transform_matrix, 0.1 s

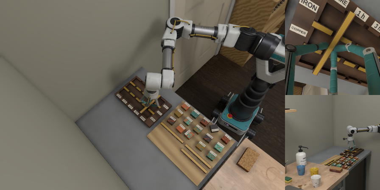R 568 -491 48, 1 -15 -99, -16 -98 15, 8, tips 0 -16 199, 4 7 197, -4 7 197. Base. Camera 965 -90 1145, -33 -37 -87, -61 79 -11
matrix: 0.987 -0.159 0.006 0.568 -0.156 -0.976 -0.154 -0.491 0.030 0.151 -0.988 0.048; gripper: 0.008; thumb: 0.000 -0.016 0.199; index: 0.004 0.007 0.197; middle: -0.004 0.007 0.197
base: 0.000 0.000 0.000

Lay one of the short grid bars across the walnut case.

matrix: 0.987 -0.159 0.008 0.569 -0.155 -0.976 -0.154 -0.491 0.032 0.151 -0.988 0.039; gripper: 0.000; thumb: 0.000 0.000 0.193; index: -0.007 -0.004 0.191; middle: 0.006 -0.004 0.191
